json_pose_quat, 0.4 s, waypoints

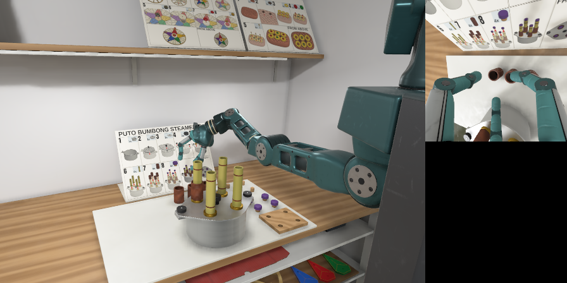R 653 391 172, 5 42 -91, -10 -90 -42, 61, tips 0 -39 153, 34 19 153, -34 20 153. Base. Camera -419 351 573, 96 -4 -28, -4 -100 2
{"arm": {"position": [0.653, 0.391, 0.172], "rotation": [0.216, -0.975, 0.053, -0.014], "gripper": 0.061, "thumb": [0.000, -0.039, 0.153], "index": [0.034, 0.019, 0.153], "middle": [-0.034, 0.020, 0.153]}, "base": [0.000, 0.000, 0.000]}

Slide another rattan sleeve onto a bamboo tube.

{"arm": {"position": [0.652, 0.392, 0.092], "rotation": [0.216, -0.975, 0.053, -0.012], "gripper": 0.062, "index": [0.033, 0.019, 0.153], "middle": [-0.033, 0.019, 0.153]}}
